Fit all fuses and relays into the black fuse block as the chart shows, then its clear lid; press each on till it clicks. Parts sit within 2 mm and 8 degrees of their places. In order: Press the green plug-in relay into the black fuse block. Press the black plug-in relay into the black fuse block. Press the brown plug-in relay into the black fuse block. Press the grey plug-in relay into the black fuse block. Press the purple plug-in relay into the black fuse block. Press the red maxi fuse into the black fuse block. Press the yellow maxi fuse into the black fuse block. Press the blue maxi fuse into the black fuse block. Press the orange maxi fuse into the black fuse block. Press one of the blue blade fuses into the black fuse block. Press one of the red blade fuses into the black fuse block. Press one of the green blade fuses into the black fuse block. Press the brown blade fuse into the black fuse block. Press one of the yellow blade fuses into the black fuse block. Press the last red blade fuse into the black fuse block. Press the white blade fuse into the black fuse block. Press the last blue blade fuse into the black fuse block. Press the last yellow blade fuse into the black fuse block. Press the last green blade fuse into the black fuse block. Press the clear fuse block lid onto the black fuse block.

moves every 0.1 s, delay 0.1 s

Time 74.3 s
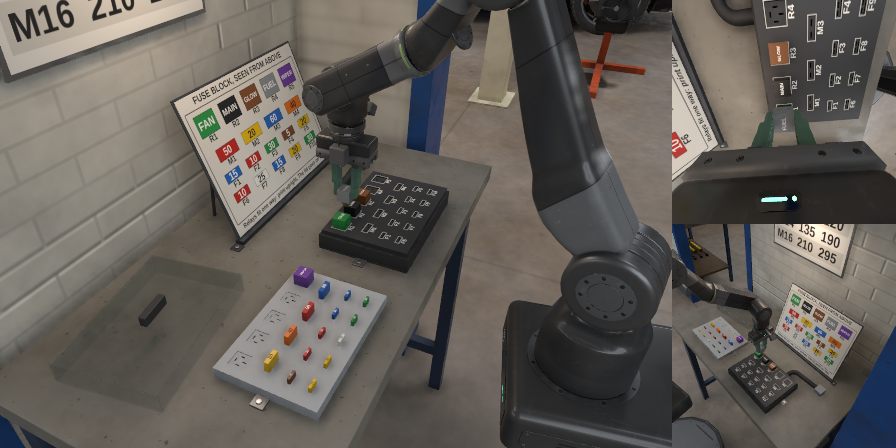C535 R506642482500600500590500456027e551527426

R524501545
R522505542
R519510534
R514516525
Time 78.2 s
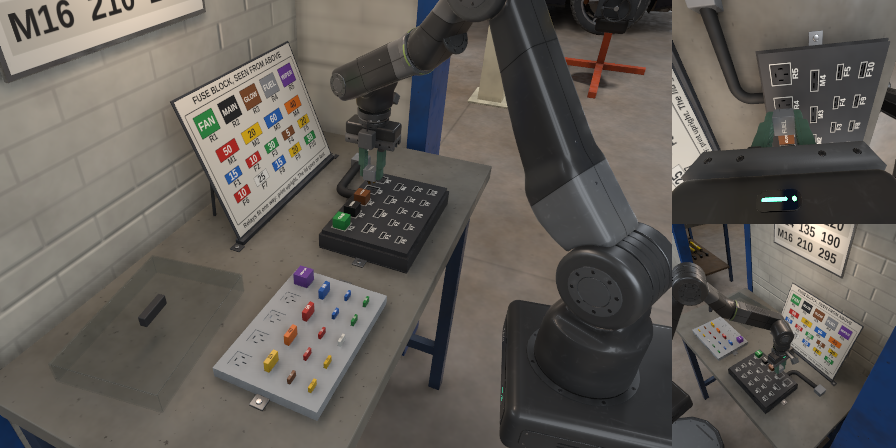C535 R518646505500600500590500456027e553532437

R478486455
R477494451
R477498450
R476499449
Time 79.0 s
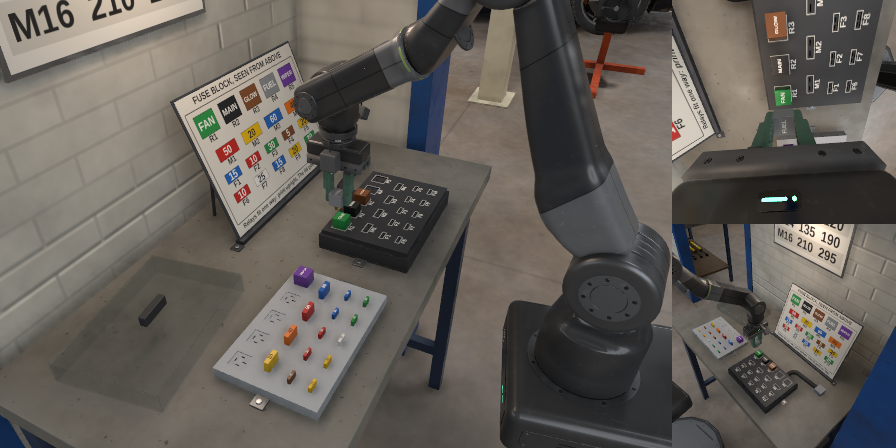C535 R496641461500600501590500456027e549524413

R477499450
R477499450
R476500450
R476500450
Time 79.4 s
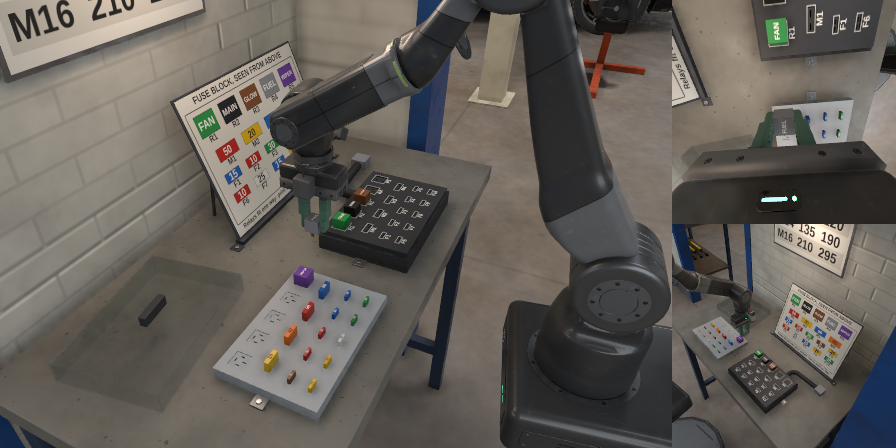C535 R486641442500600501590500456027e546523403

R477499450
R477499451
R476501451
R477505452
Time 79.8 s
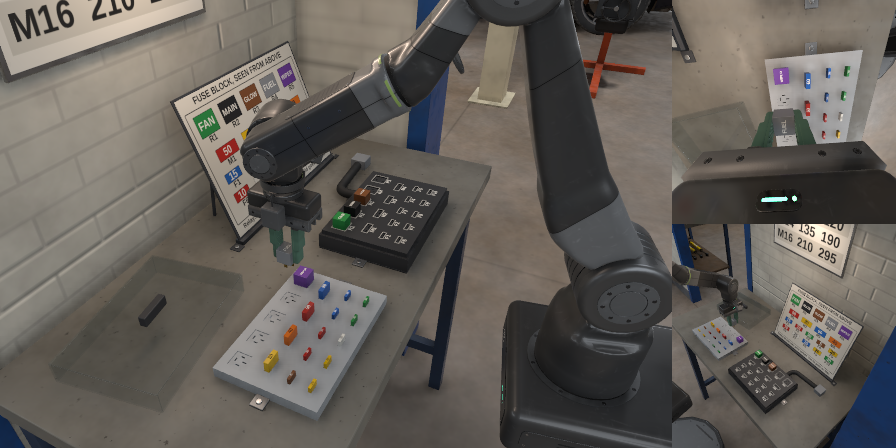C535 R476641420500600501590500456027e542525394

R480515457
R484525465
R490531478
R495530490
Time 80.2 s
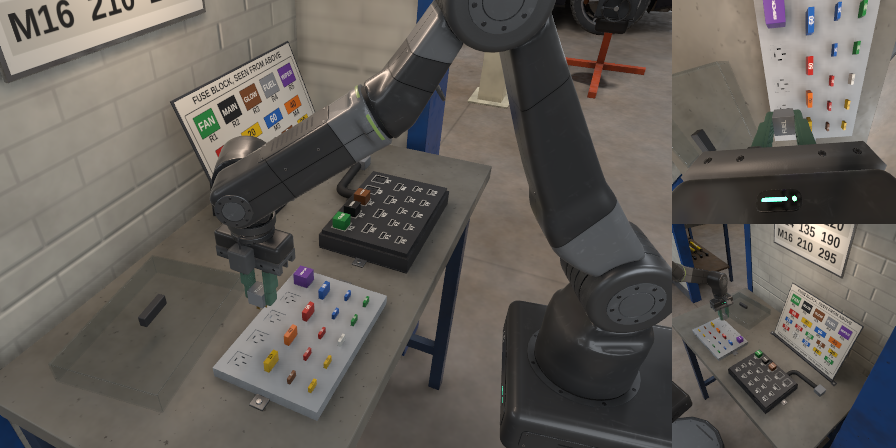C535 R467650403501600501590500456027e533530387

R499524497
R501517500
R502508501
hold
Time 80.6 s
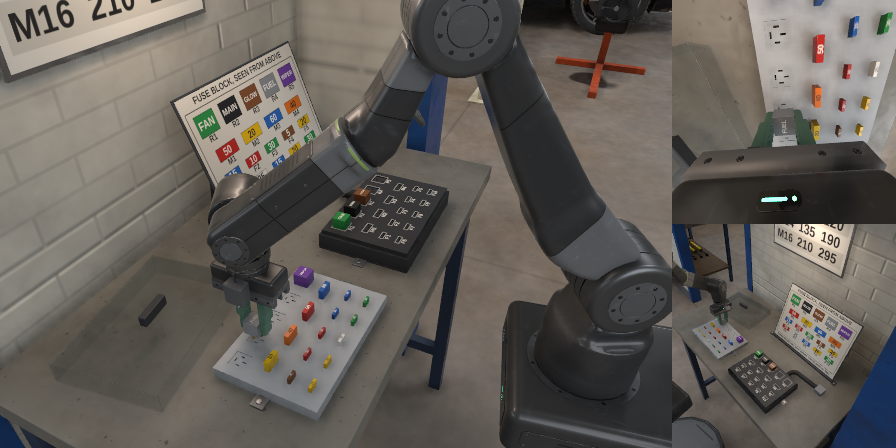C535 R466660401500600500590500456027e528534386

R501499500
hold
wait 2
R502500501
R502500502
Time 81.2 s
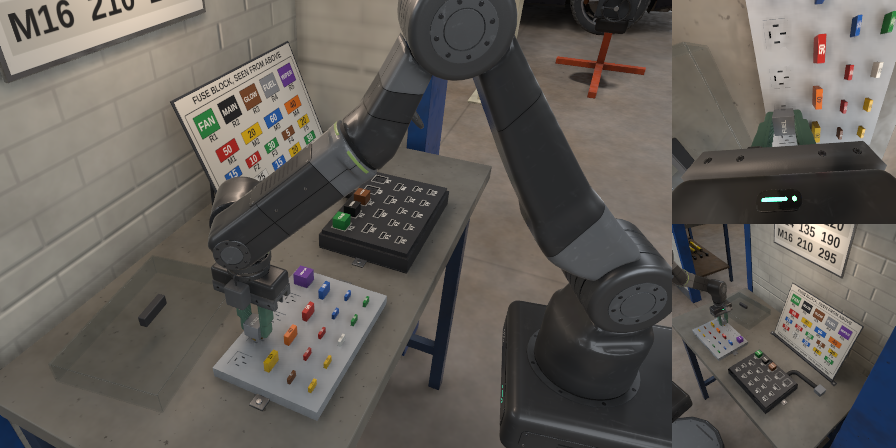C535 R466660401500600500590500456027e528534386

hold
hold
hold
R501500500
R501501500
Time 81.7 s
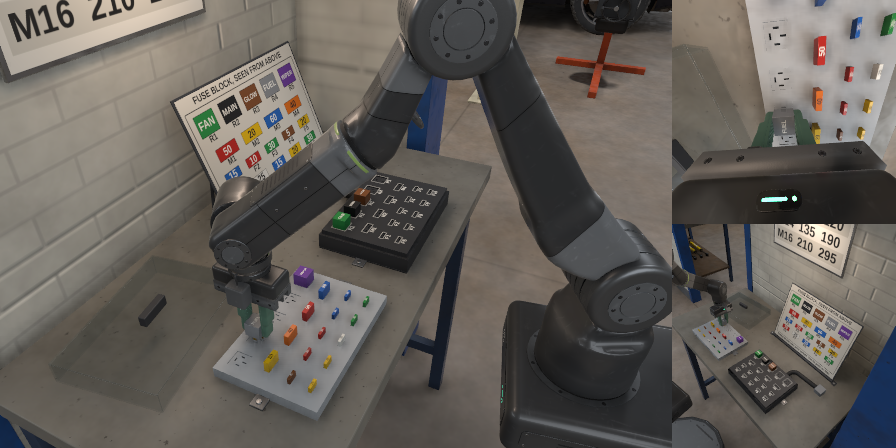C535 R466660402500600500590500456027e528534387

R501504500
R501506500
R501507500
R501506501
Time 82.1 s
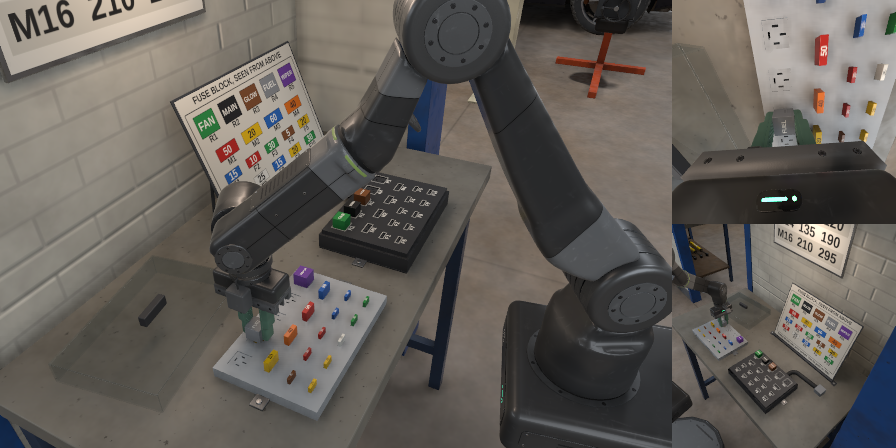C535 R466663402500600500590500456027e527535386

R501504501
R501501500500500500513
hold
hold
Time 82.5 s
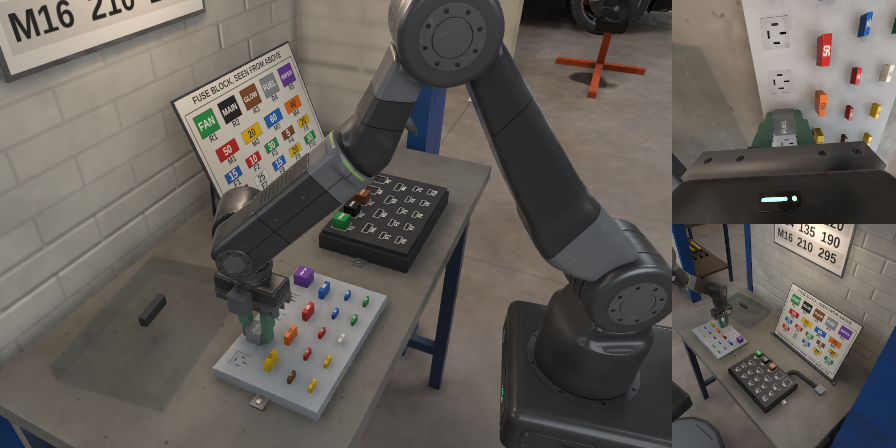C535 R466664402500600500590500456027e526536387

hold
hold
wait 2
R501497500
R500495499
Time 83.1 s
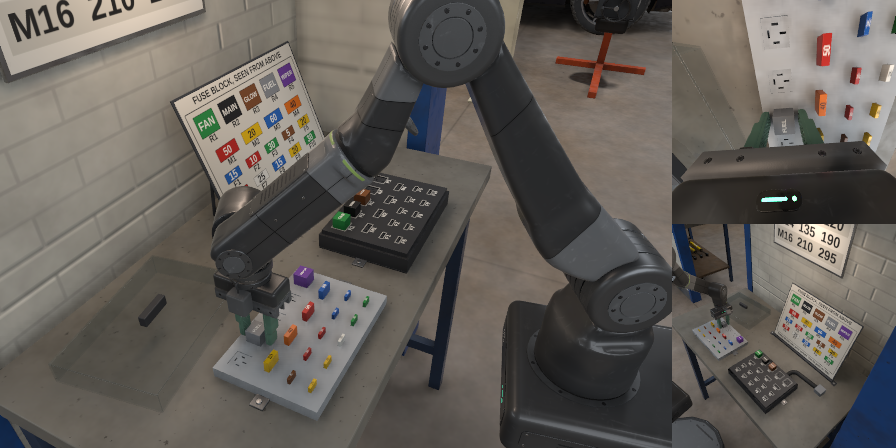C535 R466664402500600500590500456040e526535387

hold
hold
hold
R501499500500500501460
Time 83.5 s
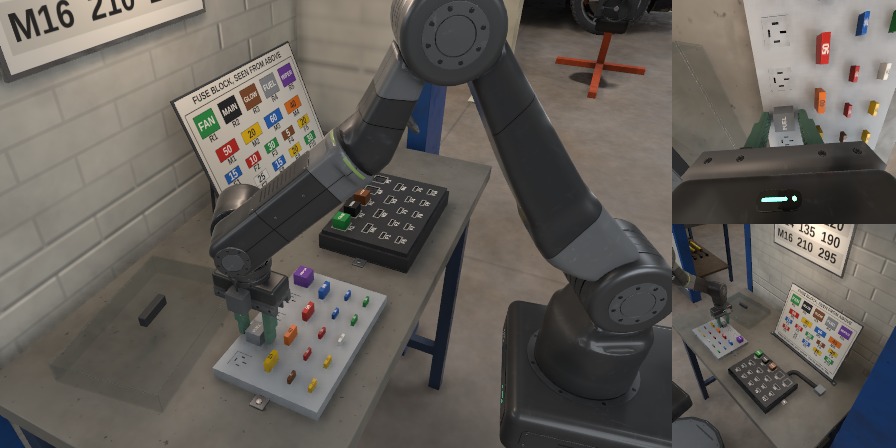C535 R466663401500600500590500456040e527535386

hold
hold
hold
hold
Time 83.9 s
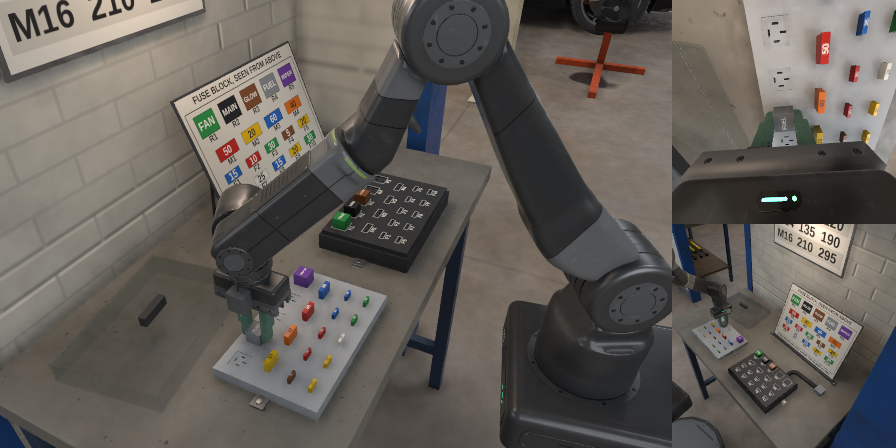C535 R466662401500600500590501456027e527535386

hold
R501494500
R501484500
R502473502
R504467505
R508466514
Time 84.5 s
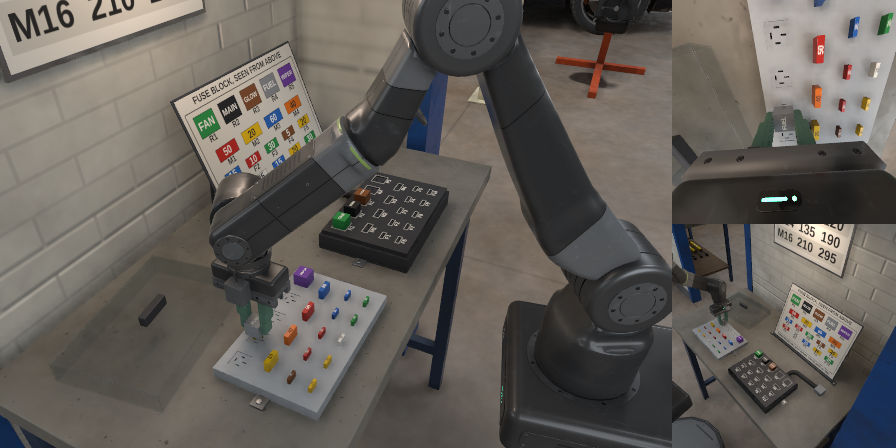C535 R466654402499600500590501456027e533530387

R514468527
R519477537
R523488544500500499500
R524496547
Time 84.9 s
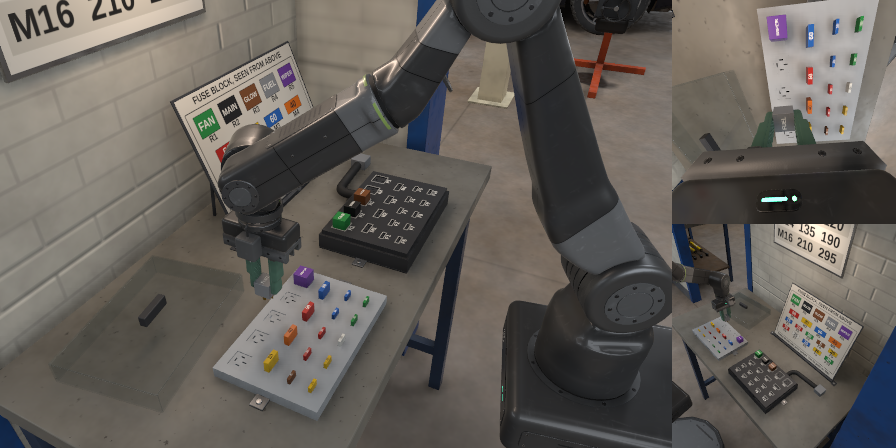C535 R474643417500600500590500456027e542525394

R524499547
R525499547
R525499547
R525499547
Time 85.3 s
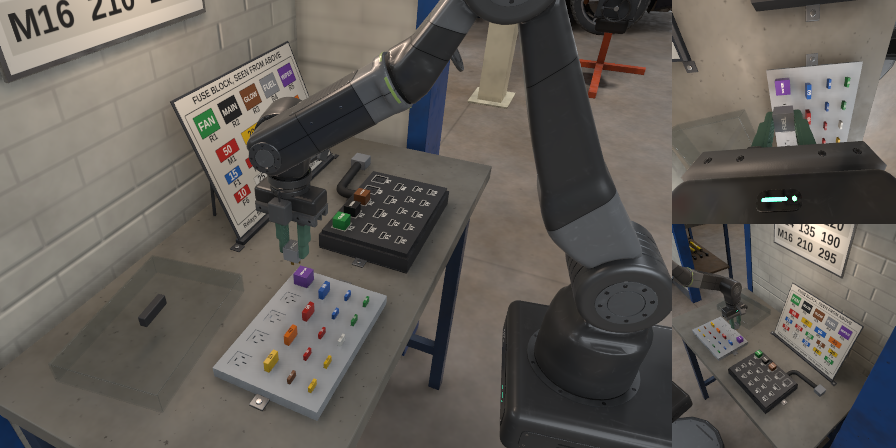C535 R483642435500600500590500456027e546524403

R524500547
R524500546
R524499546
R524499547
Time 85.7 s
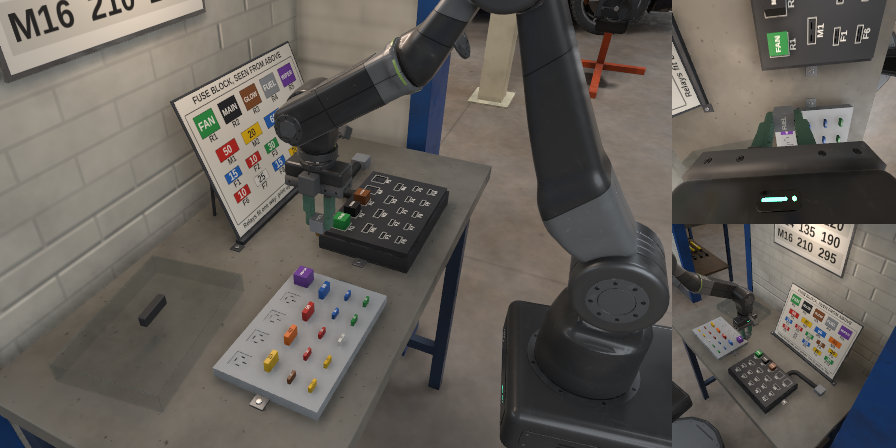C535 R493643456500600500590500456027e548524412

R524499547
R525499546
R524499546
R524499546
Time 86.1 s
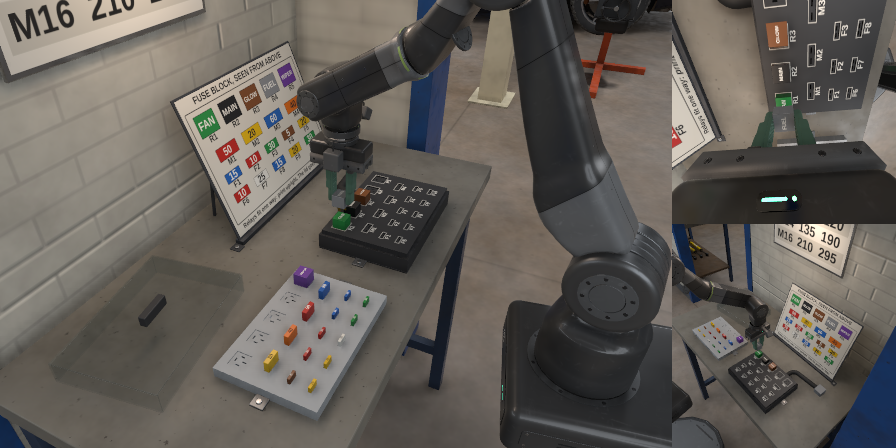C535 R504642477500600500590500456027e551527423

R524499546
R524501545
R522505542
R518511534
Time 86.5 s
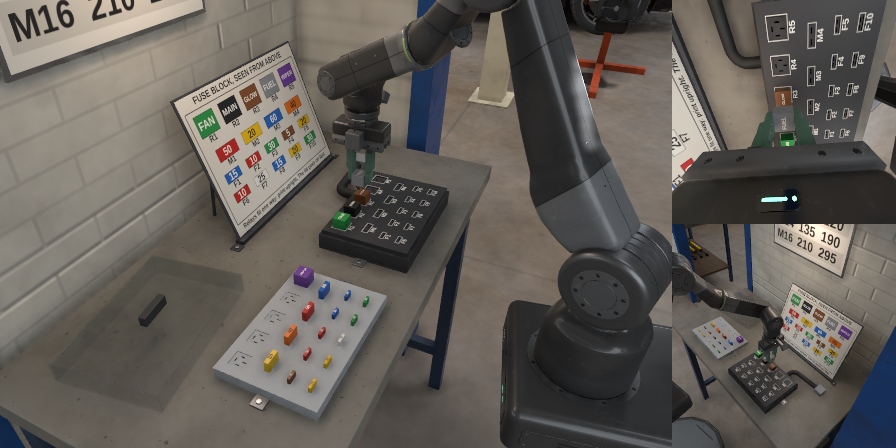C535 R514643498500600500590500456027e552531435

R513516525
R508518514
R504516505
R502510500
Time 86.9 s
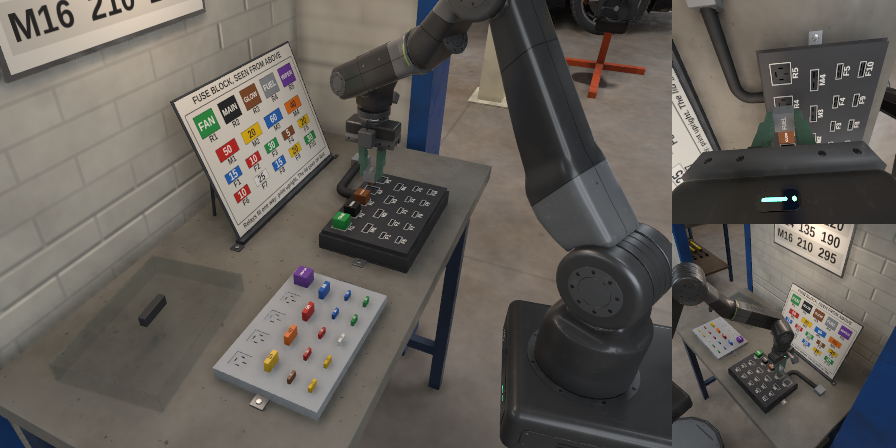C535 R518650507500600500590500456027e551536442

R501504499
hold
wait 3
R501499498
R500499497
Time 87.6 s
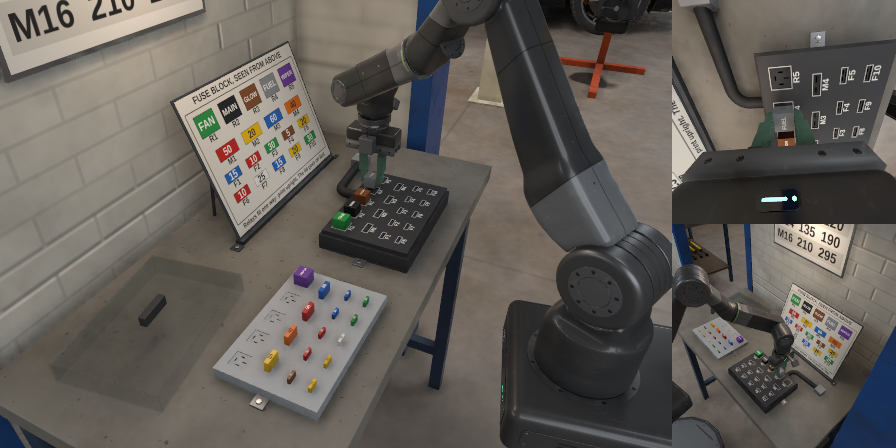C535 R519653508500600500590500456027e551536442

hold
hold
hold
R501500499
R501502500
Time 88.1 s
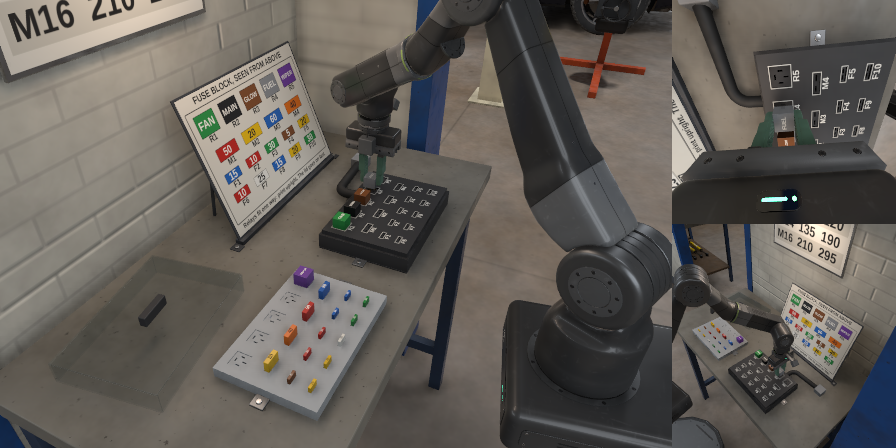C535 R518653507500600500590500456027e551536442

hold
hold
hold
R501501498
R501503498
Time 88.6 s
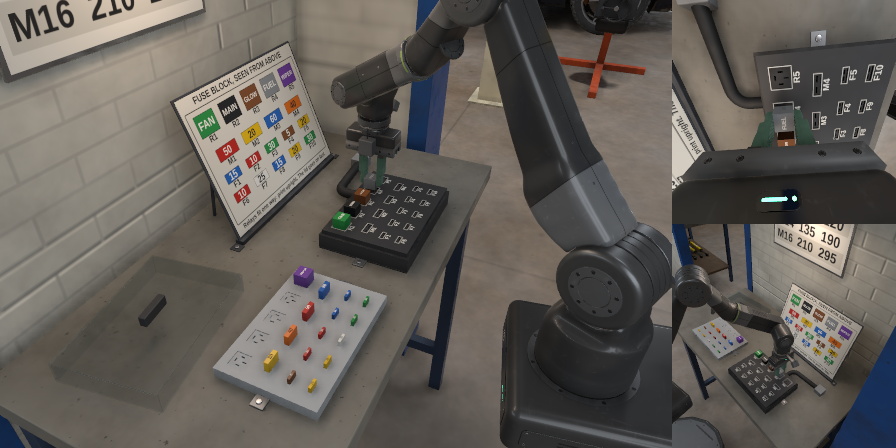C535 R518653507500600500590500456027e550537442

R500504499
R500505499
hold
hold
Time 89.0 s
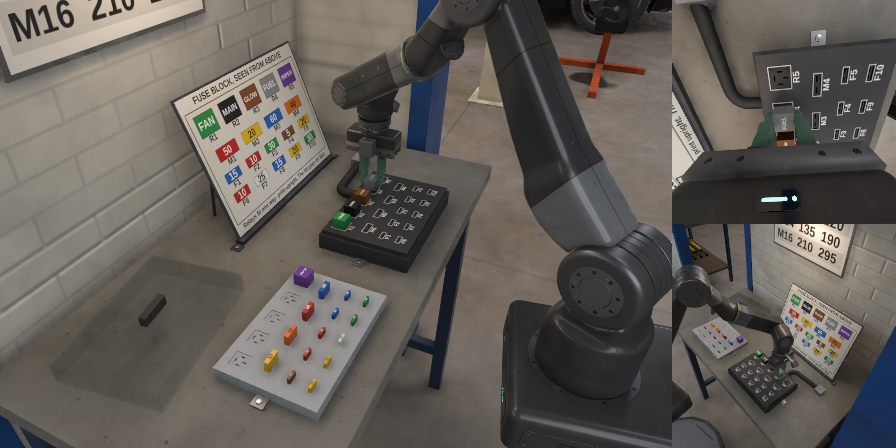C535 R519654507500600500590500456027e550537443

R500503499
R500501499
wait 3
R500501500
hold
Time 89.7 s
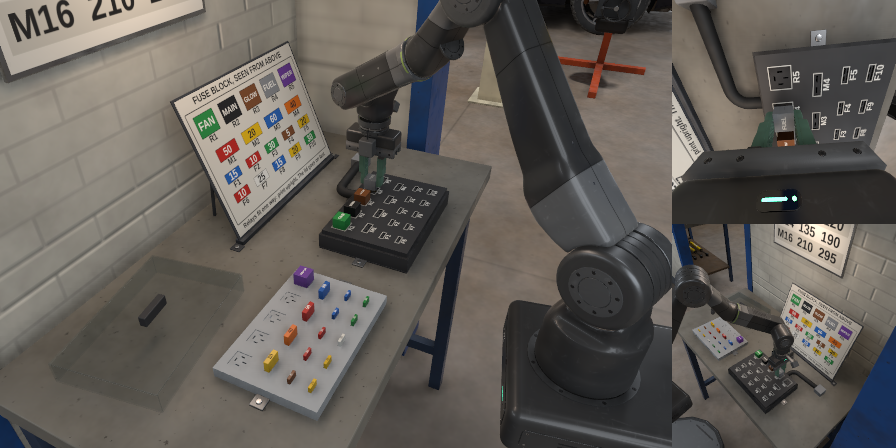C535 R518654507500600500590500456027e550537443

hold
hold
R500505499
R500510498
R501514498
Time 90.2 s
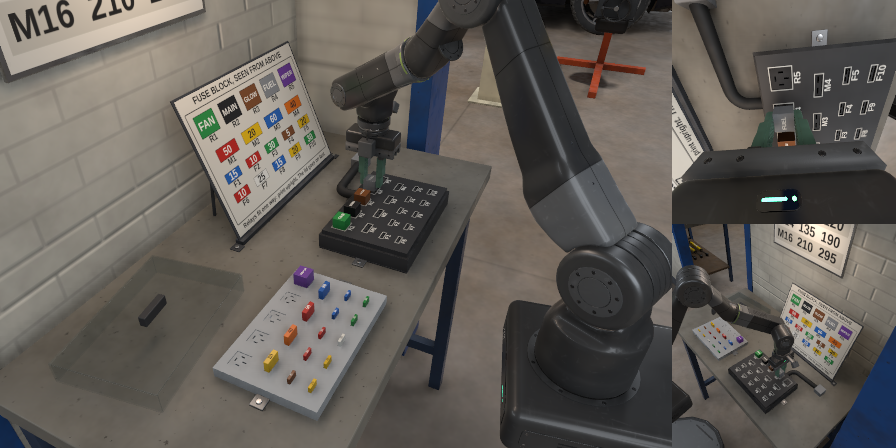C535 R518655508500600500590500456027e550538443

R501517499
R501516499
R500511499
R500505499
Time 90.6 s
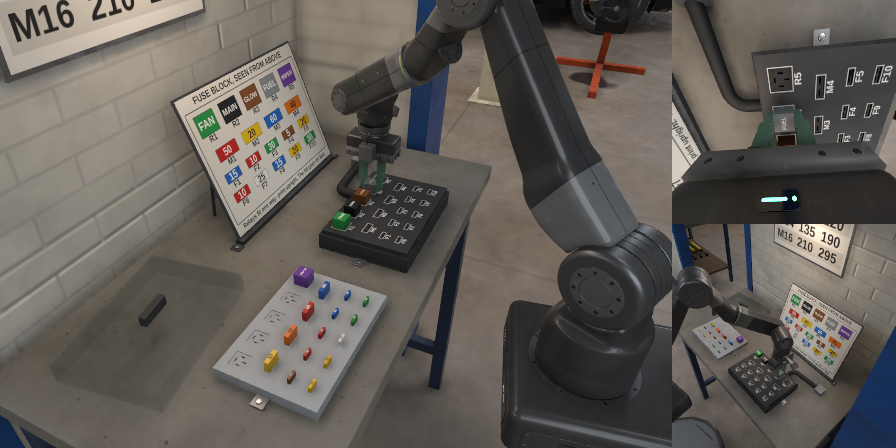C535 R518657508500600501590501456027e549538444

R500499499
R500497499
hold
hold
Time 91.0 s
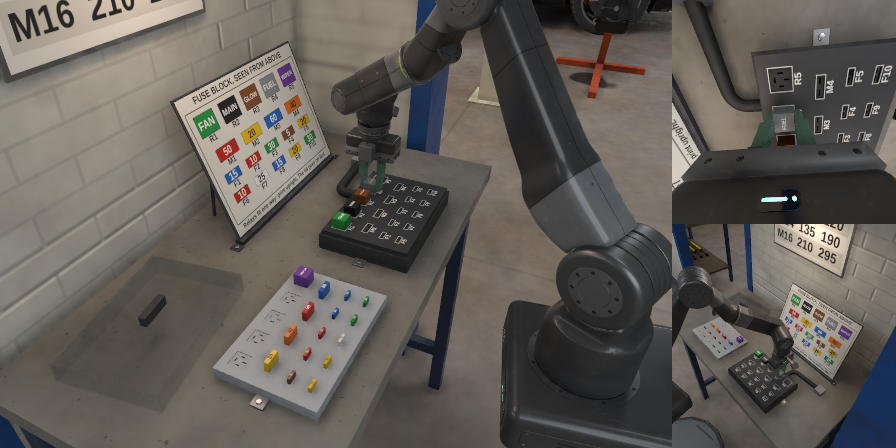C535 R518657508500600500590500456027e549538444

R501497499500500500513
hold
hold
hold
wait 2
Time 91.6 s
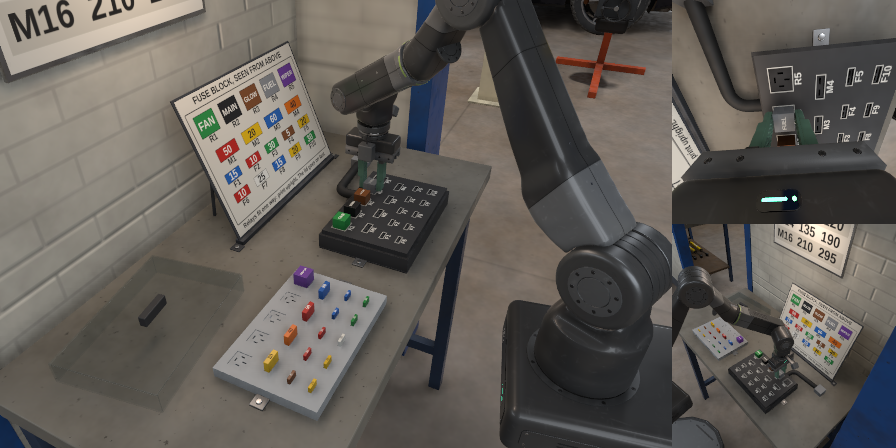C535 R518656508500600500590500456040e550538443

R500494498
R500484497
R495479487
R487483470
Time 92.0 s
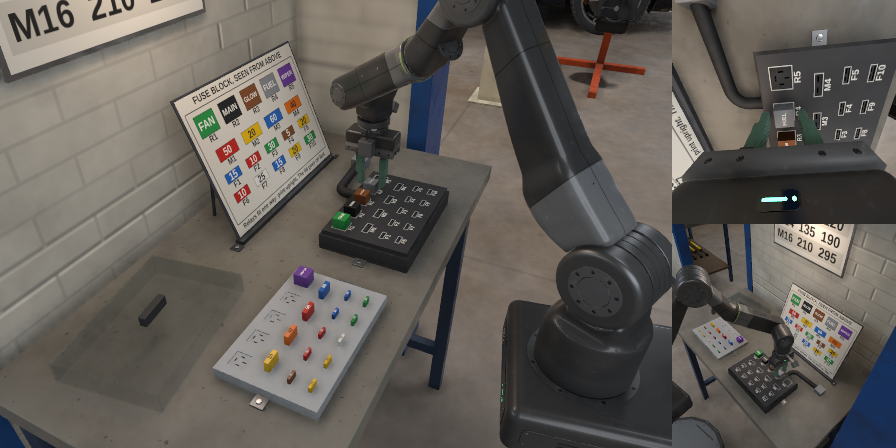C535 R518652507500600500590500456040e551535440

R480490457
R478496453
R478499452
R478499452
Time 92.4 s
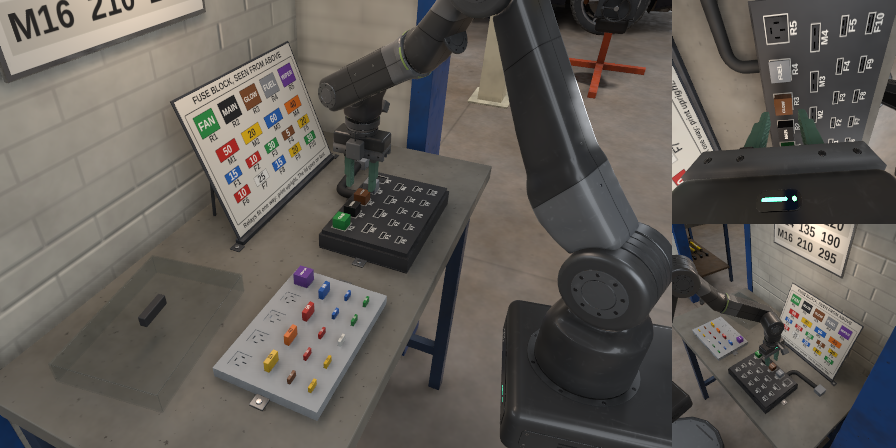C535 R509648489500600500590500456040e549530428

R478499452
R478499451
R477499451
R477499452
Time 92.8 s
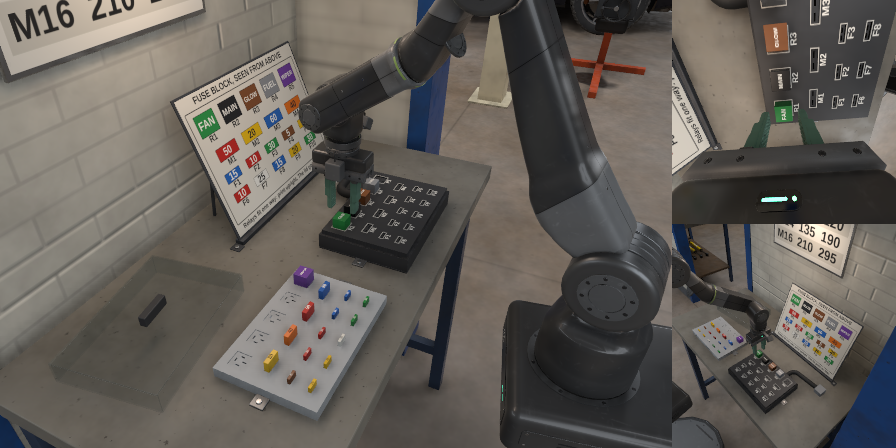C535 R499648468500600500590500456040e546527417

R478500452
R478501452
R479505454
R481512459
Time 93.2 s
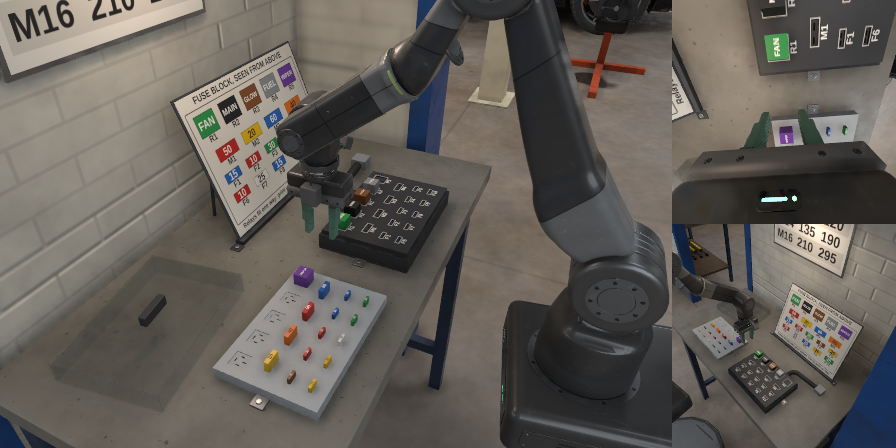C535 R489649447501600501590500456040e543526407

R486520469
R493525483
R498525494
R500519499
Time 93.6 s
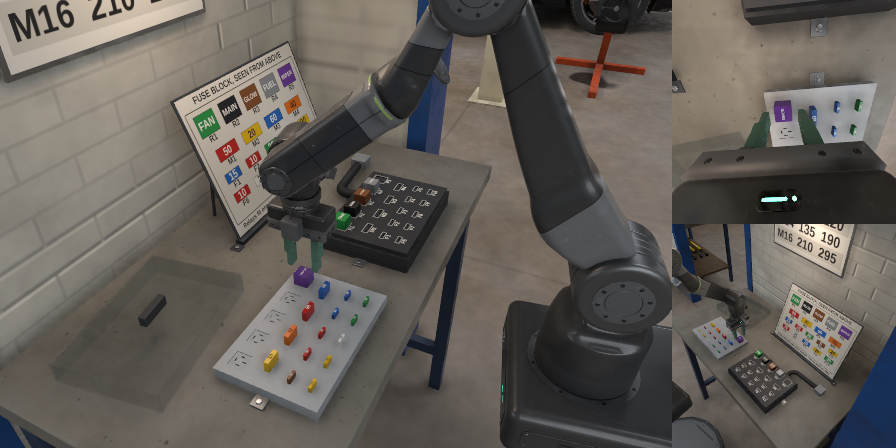C535 R484658436501600500590500456040e535530405

R501511500
R501504500
hold
hold
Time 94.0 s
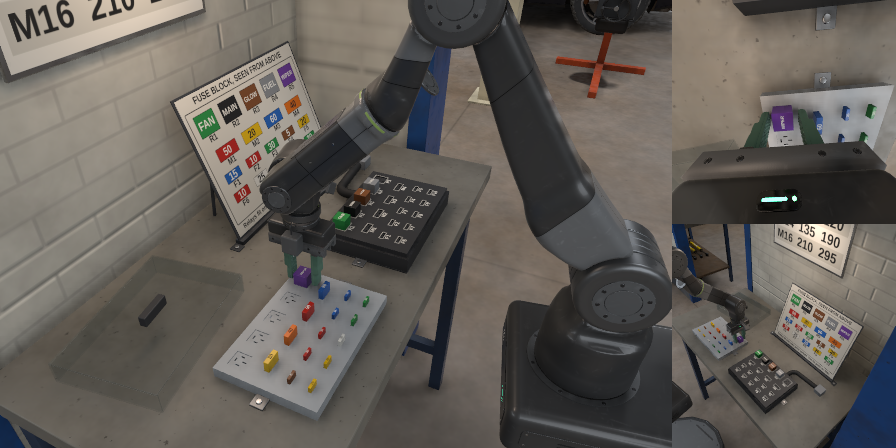C535 R484662436500600500590500456040e533532405

hold
hold
R501500500
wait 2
R501499500
hold
R501499500500500501460
hold
R501500500500500500500
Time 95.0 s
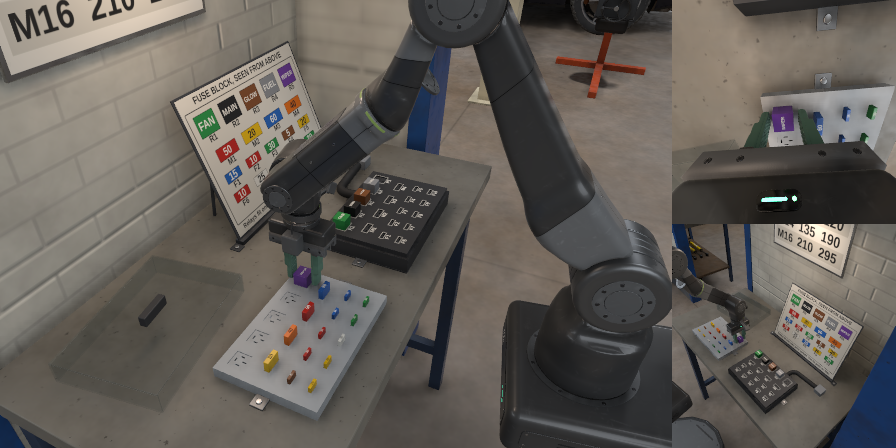C535 R484662436500600500590500456040e533532405

hold
hold
hold
R501498499
R501489499
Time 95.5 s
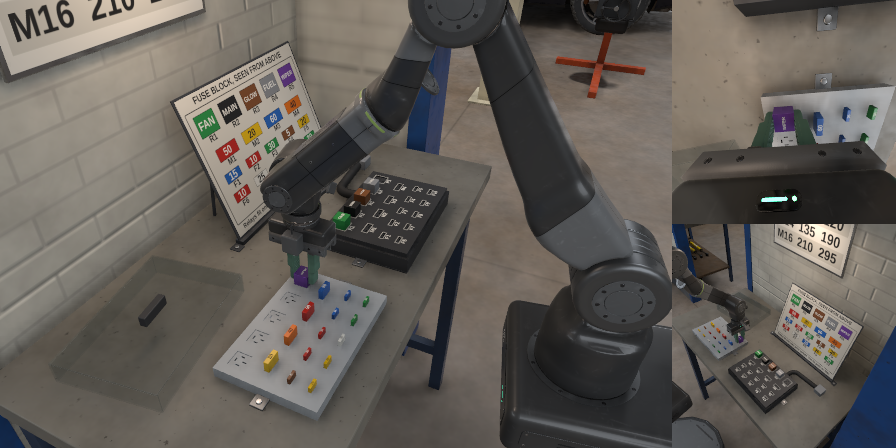C535 R484662436500600500590500456027e533532405

R502478500
R503470502
R504466507
R510467519
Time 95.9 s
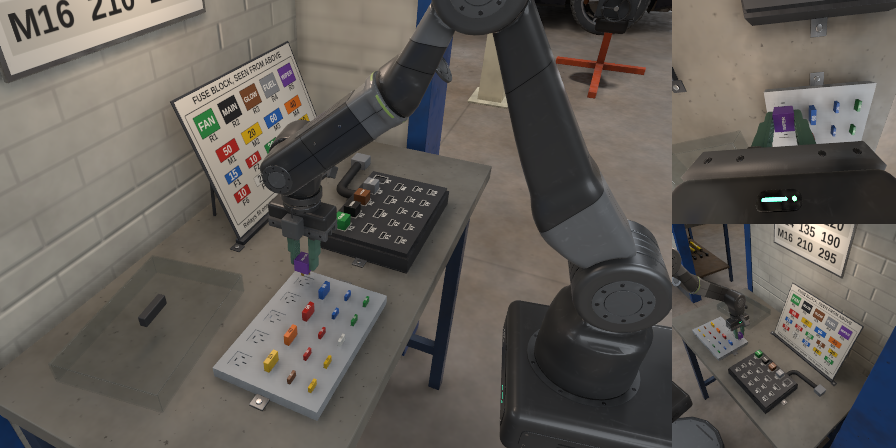C535 R484651438500600500590500456027e541527404

R516472531
R520482540
R522492544
R524498546
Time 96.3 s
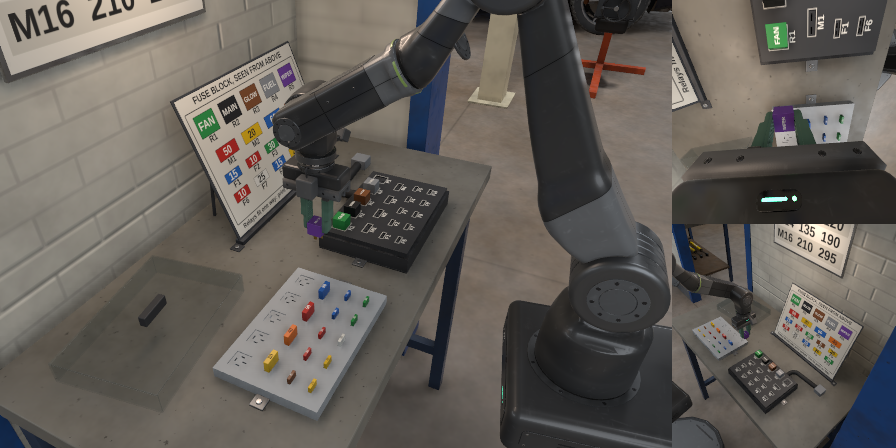C535 R492642454500600499590500456027e548524410

R524499546
R524499546
R524499545
R523499545
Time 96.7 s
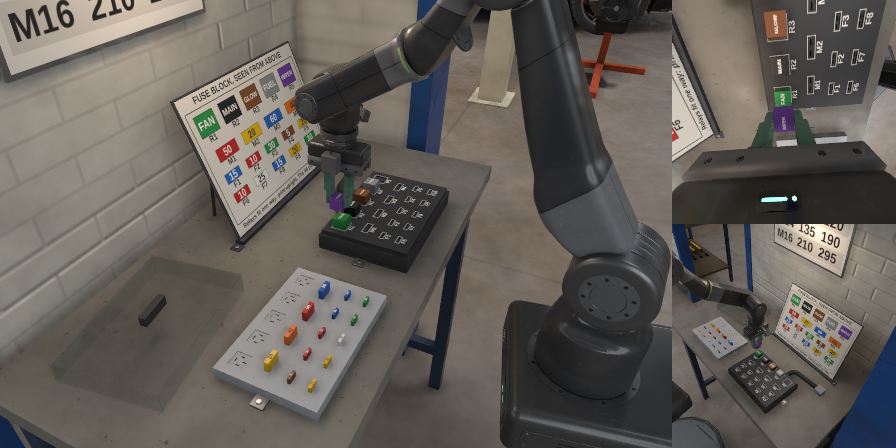C535 R502642474500600499590500456027e550526420

R523500545
R524499545
R524499545
R523499545
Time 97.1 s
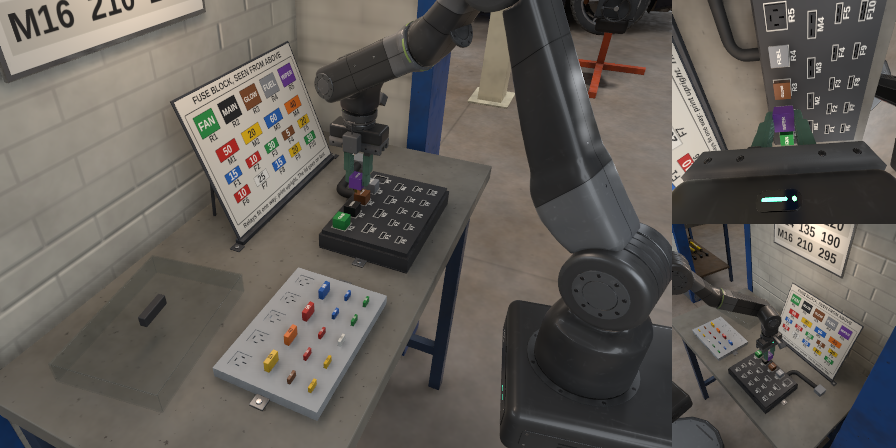C535 R512642495500600499590500456027e552529431

R523500545
R522503542
R520507537
R515513528
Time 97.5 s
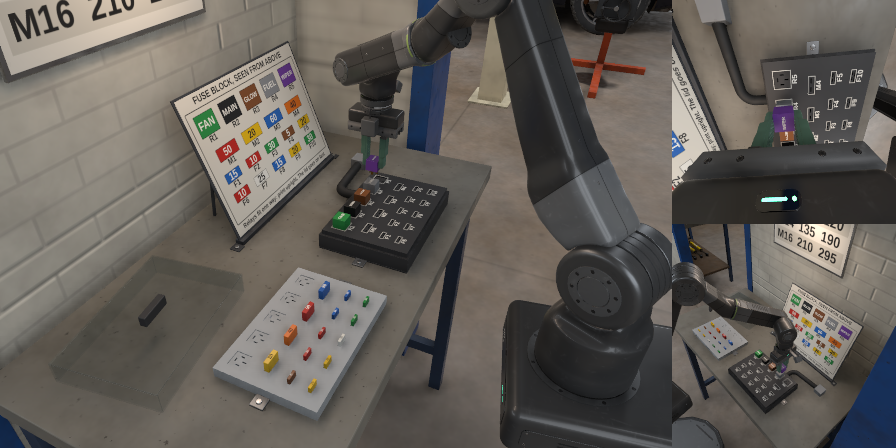C535 R521644514500600499590500456027e554535443

R510518519
R506518509
R503513502
R501506499
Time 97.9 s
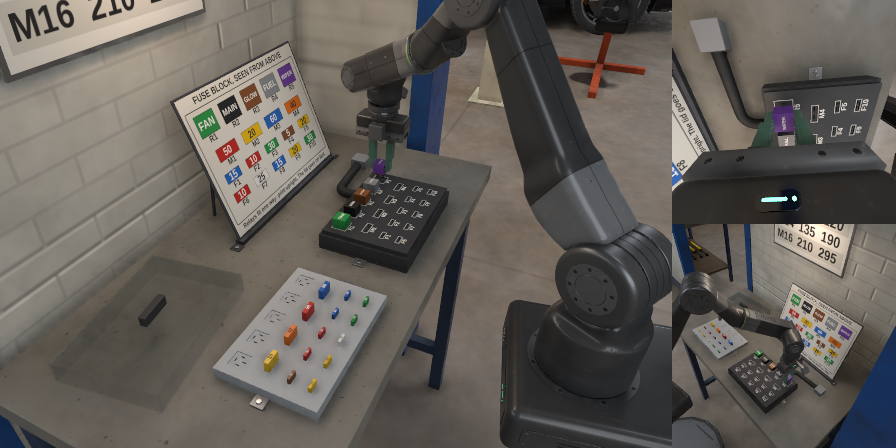C535 R524652519500600500590500456027e553540449

hold
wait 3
R500499498
hold
R500499498
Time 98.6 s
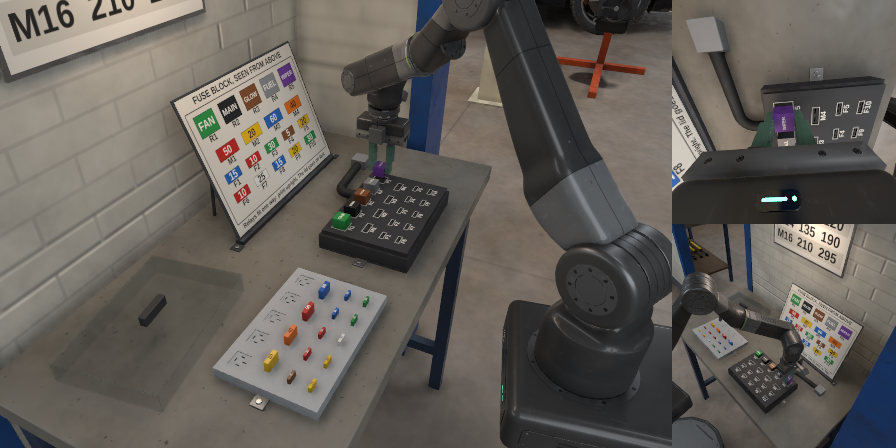C535 R524652519500600500590500456027e553540449

hold
hold
hold
R501501499
R501503499
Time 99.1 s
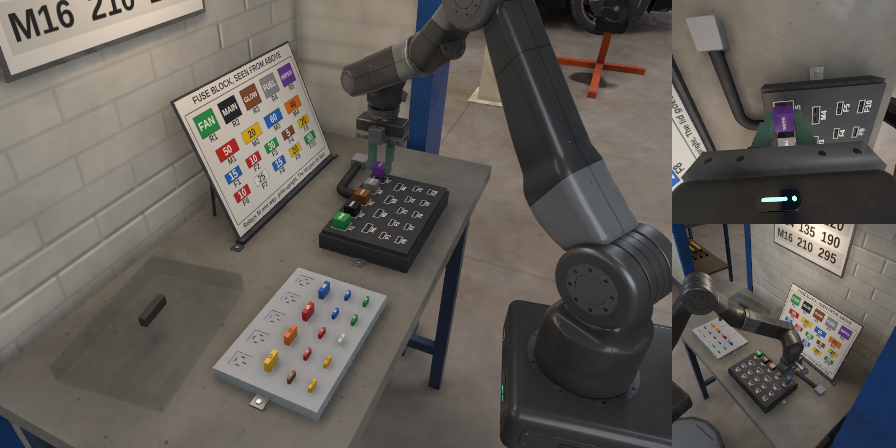C535 R524653519500600500590500456027e553540449

R501504499
R501504498
hold
hold
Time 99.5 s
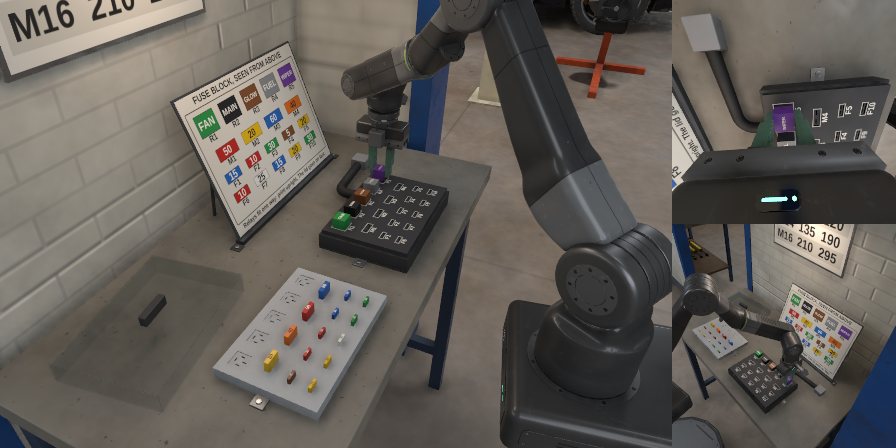C535 R524654519500600500590500456027e552541450

hold
R500505498
R500510498
R500514499
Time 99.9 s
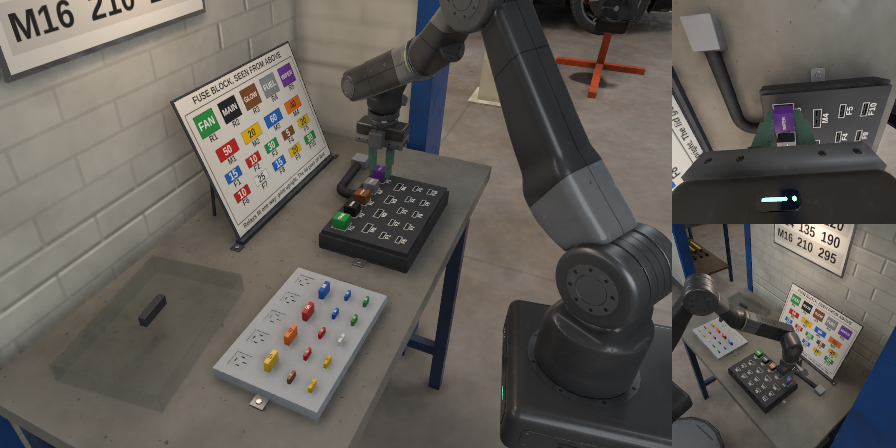C535 R524656519500600500590500456027e552541450

R500517498
R500516498
R500511498
R501505498
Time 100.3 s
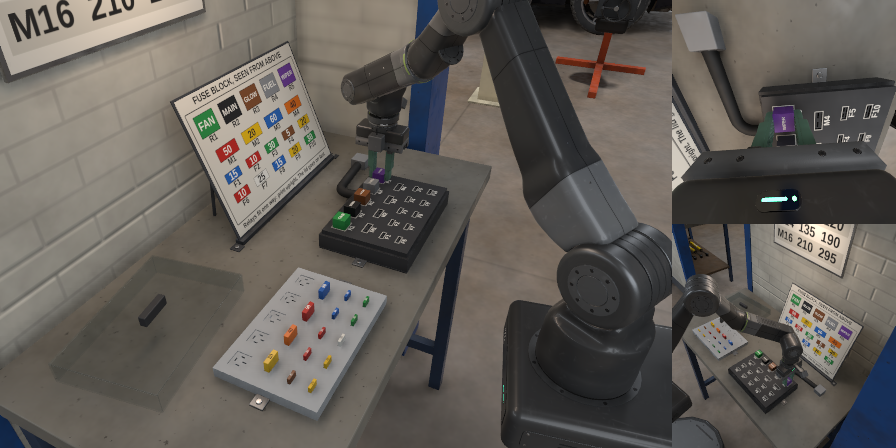C535 R524657519500600500590500456027e552542451

R501499498
R501497498
hold
hold
R500497498500500500513
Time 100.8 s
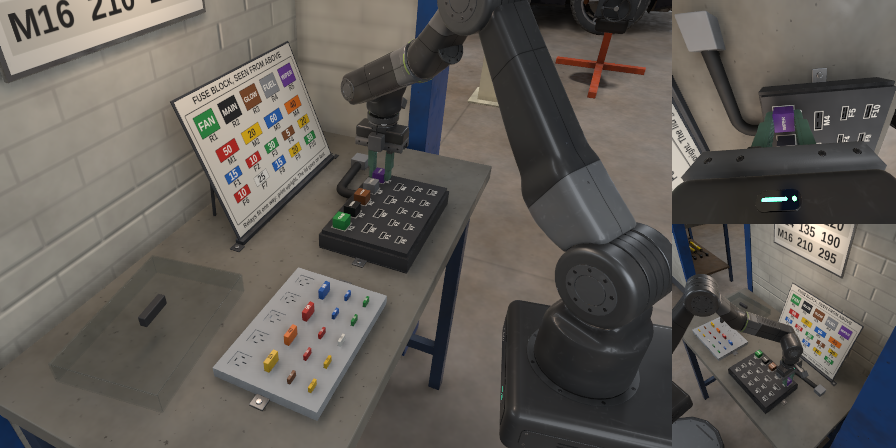C535 R524657519500600500590500456027e552542450

hold
hold
hold
hold
hold
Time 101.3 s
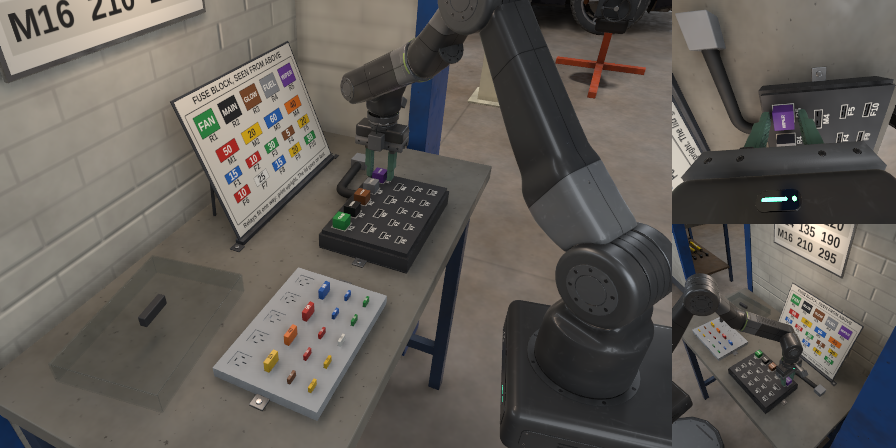C535 R524656519500600500590500456040e552542450

R501494499
R501483498
R497479488
R490483471
R485490457
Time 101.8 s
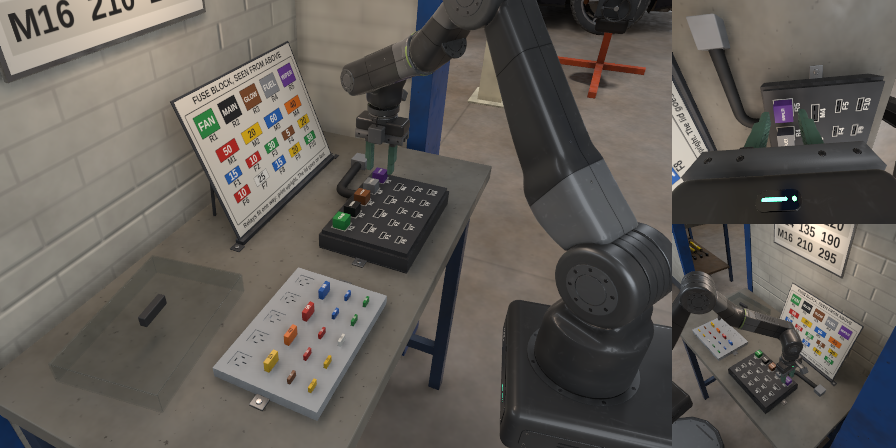C535 R522649513500600500590500456040e553537444

R484495452
R484498451500500500481
R483499450
R483499450
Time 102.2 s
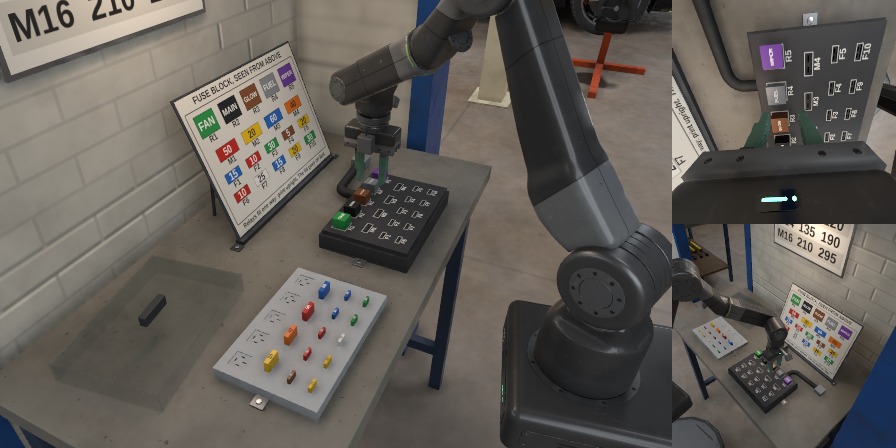C535 R515648495500600500590500456040e552530431

R483499450
R483499450
R483499451
R483499451
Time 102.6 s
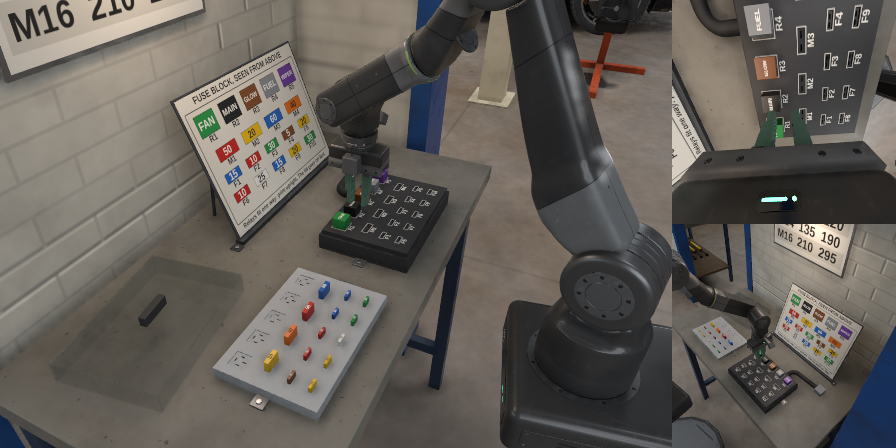C535 R508648473500600501590500456021e550526419

R483499451
R483499451
R484499450
R484500450
